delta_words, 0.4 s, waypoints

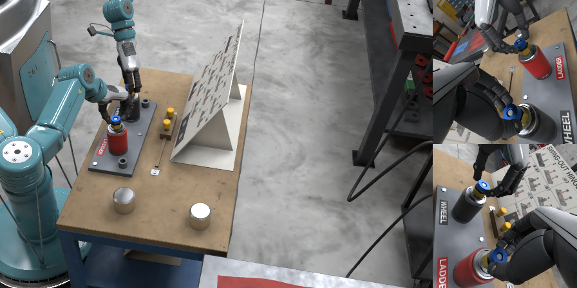R -209 977 1063, 0 100 0, 77 0 64, 23, tips 16 27 125, 21 65 126, 4 64 125. L -188 978 1210, 0 100 0, -47 0 88, 27, tips 15 -26 125, 21 -68 125, 4 -68 125. Base. Camera 1123, 6 71 71, 100 -8 0

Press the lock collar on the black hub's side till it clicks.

R down 1 open 12t500493500i500508500m500508500 L right 0 close 20t500499499i500503500m500508500 B500500500
